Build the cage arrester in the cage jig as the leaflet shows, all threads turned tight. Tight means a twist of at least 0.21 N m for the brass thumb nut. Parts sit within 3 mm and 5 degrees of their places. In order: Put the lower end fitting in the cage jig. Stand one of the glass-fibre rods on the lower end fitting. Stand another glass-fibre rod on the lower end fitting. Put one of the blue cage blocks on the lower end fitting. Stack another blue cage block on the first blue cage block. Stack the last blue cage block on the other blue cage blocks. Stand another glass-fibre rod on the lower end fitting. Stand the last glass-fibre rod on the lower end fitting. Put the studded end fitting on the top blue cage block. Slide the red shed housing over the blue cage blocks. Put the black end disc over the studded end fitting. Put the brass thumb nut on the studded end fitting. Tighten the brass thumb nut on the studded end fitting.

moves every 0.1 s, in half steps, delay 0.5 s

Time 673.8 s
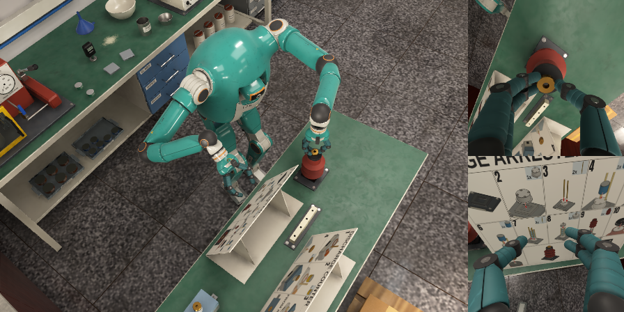C556 R481835442557564449433500426059t500461645i512538647m488537646e382832484 L549836481498600498598501480021t500521646i512484646m488482647e567792554

L500500497499604502500
L498500499499564502500
L500500500500522500500
L500500500500504500500
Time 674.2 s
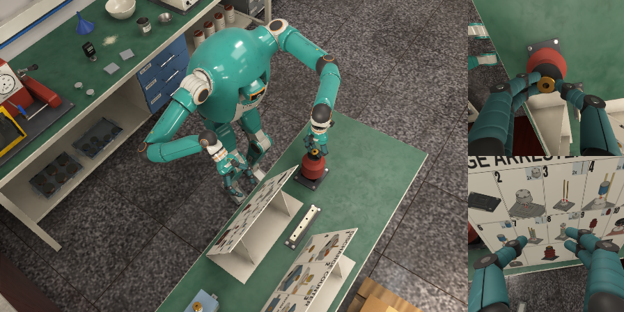C556 R482835442557564448433500426059t500461645i512538647m488537646e382832484 L549836481498600498552500415021t500521646i512484646m488482647e567793554

hold
Lt500492497i500505498m500506498
Lt500497499i500502499m500502499
Lt500501500i500499500m500499500
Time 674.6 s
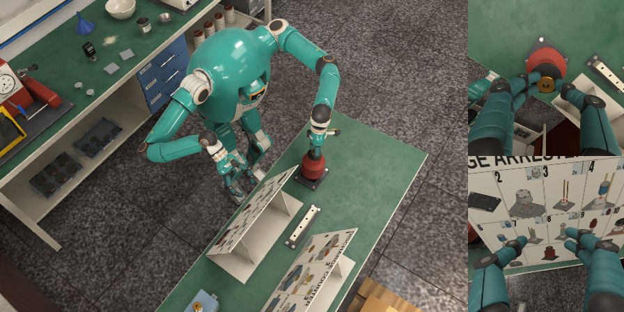C556 R482835442557564448433500426059t500461645i512538647m488537646e382832484 L549836481498600498496498400021t500521646i512484646m488482647e566793553

Lt500502500i500498500m500498500
Lt500504500i500497500m500497500
Lt500504500i500496500m500496500
Lt500505500i500492500m500494500
Lt500502500i500494500
hold
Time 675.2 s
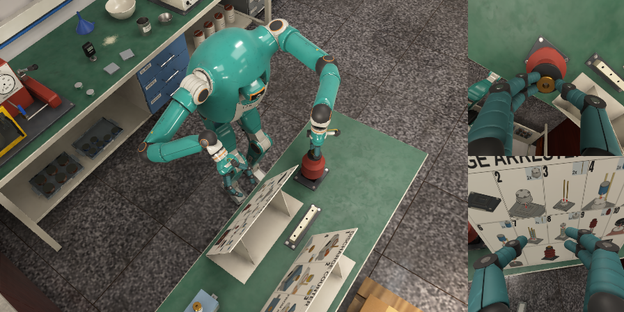C556 R482835442557564448433500426059t500461645i512538647m488537646e382832484 L549836480498600498495498400024t500522646i512483647m488481647e566793553

Lm500499500
Lm500500499
L498500499
L498500499500492500500
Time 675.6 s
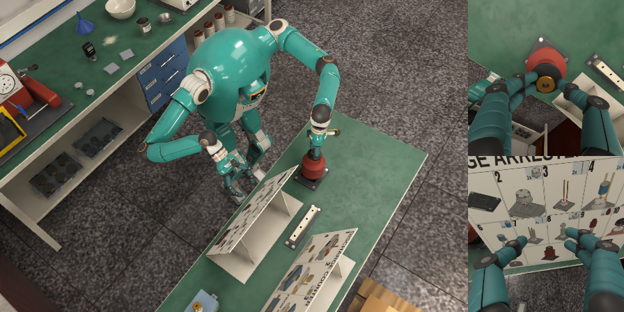C556 R481835442557564448433500426059t500461645i512538647m488537646e382832484 L549836480498600498495498400033t500527646i512477647m488476647e566793553

L498500499500454500500e498494499
L500500500501414498500
L501500498501396498500
L500500500501392498500
L500500500500390497500e502496501
L500500500500390497500
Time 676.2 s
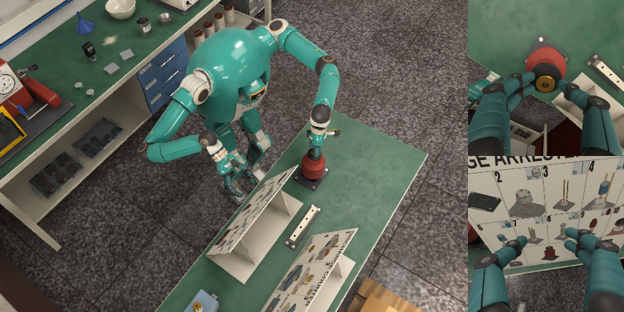C556 R482835442557564448433500426059t500461645i512538647m488537646e382832484 L549836480498600498497498400036t500527646i512475647m488474646e566793553

L500500500498390499500
L500500500500390500500
L500500500500390500500e500496500
L500500500501392498500
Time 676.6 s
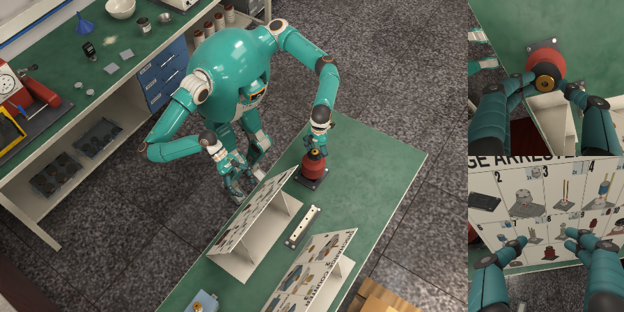C556 R481835442557564448433500426059t500461645i512538647m488537646e382832484 L549836480498600499563500423036t500527646i512475647m488474646e565793553

L500498500501390498500
L500502500501390498500
L500500500500390497500e502496501
L500500500500392497500
